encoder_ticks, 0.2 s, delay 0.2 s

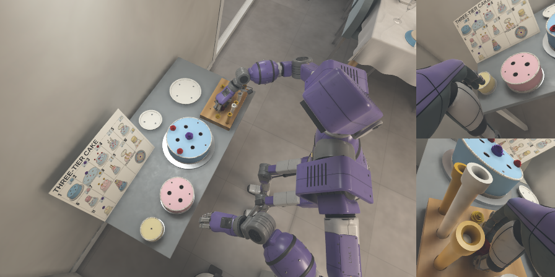R joints 32 58 -25 96 77 -47 -36, 445 -297 769, 0 0 -100, 71 71 0, 32, tips 15 22 125, 24 69 126, 7 68 126, -10 40 66. L joints -36 74 58 139 59 -64 40, 371 341 982, 0 0 -100, -100 0 0, 96, tips 15 12 123, 21 -106 124, 4 -106 125, -13 -107 122. Torso joints 443. Base. Camera 464 466 1901, 1 -44 -90, -98 -20 8
2408,2705,1759,3145,2919,1514,1641,32,15,22,125,24,69,126,7,68,126,-10,40,66,1641,2893,2704,3633,2722,1323,2506,96,15,12,123,21,-106,124,4,-106,125,-13,-107,122,443,0,0,2048

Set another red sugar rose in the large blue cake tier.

2408,2717,1764,3165,2916,1507,1659,10,16,31,123,23,61,124,6,59,123,-10,40,63,1641,2893,2704,3633,2722,1323,2506,96,15,12,123,21,-106,124,4,-106,125,-13,-107,122,443,0,0,2048
